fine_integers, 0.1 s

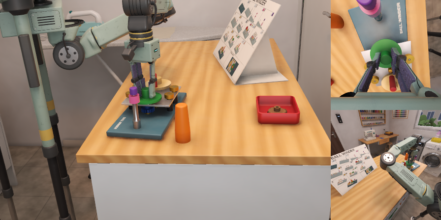R 426 -398 89, 0 0 -100, -74 67 0, 26. Base. Camera 253 -1427 473, 20 90 -40, 97 -24 -6
42633,-39843,8889,12736,-28714,19,2611,0,0,0

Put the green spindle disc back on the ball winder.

42633,-39843,8189,12735,-28717,20,1909,-2,-7,0
